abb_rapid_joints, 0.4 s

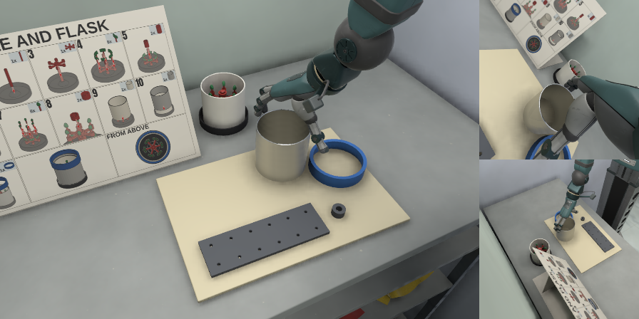R joints -11 47 118 -17 0, 545 108 104, -8 -2 -100, 98 19 -8, 96, tips 15 -32 112, 21 125 112, 4 126 112. Torso joints 817. Base. Camera 131 447 573, 61 -34 -72, -50 -87 -1
MoveAbsJ [-10.8,47.0,118.1,-17.3,-0.1], vmax, fine, tool0;
g_MoveTo 96.0;
Set_thumb [14.7,-31.9,111.6];
Set_index [20.9,124.7,111.5];
Set_middle [3.6,125.5,112.5];
Set_torso [816.6];
Set_base [0.0,0.0,0.0];

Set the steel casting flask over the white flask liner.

MoveAbsJ [-10.8,48.2,117.6,-18.2,-0.1], vmax, fine, tool0;
Set_thumb [14.6,-31.7,111.7];
Set_index [20.8,124.8,112.3];
Set_middle [3.7,125.6,112.4];
Set_base [0.1,0.0,0.0];
